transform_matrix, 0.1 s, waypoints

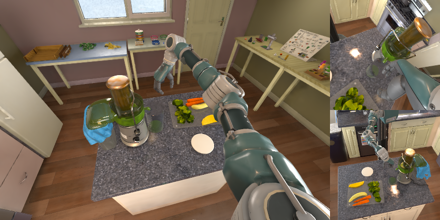R 640 -327 296, -1 -25 -97, 3 97 -25, 45, tips 15 17 124, 24 77 125, 6 77 125, -10 40 66, -22 39 60. Base. Head -28 45. Camera 127 -44 724, 62 -33 -71, -47 -88 0
matrix: -1.000 0.026 -0.008 0.640 0.027 0.968 -0.248 -0.327 0.001 -0.248 -0.969 0.296; gripper: 0.045; thumb: 0.015 0.017 0.124; index: 0.024 0.077 0.125; middle: 0.006 0.077 0.125; ring: -0.010 0.040 0.066; little: -0.022 0.039 0.060
base: 0.000 0.000 0.000
head: -0.493 0.784

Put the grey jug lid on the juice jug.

matrix: -1.000 0.023 -0.010 0.639 0.024 0.971 -0.239 -0.337 0.004 -0.239 -0.971 0.312; gripper: 0.063; thumb: 0.015 0.008 0.124; index: 0.024 0.086 0.125; middle: 0.006 0.086 0.125; ring: -0.010 0.040 0.065; little: -0.021 0.039 0.060
base: 0.000 0.000 0.001
head: -0.501 0.784
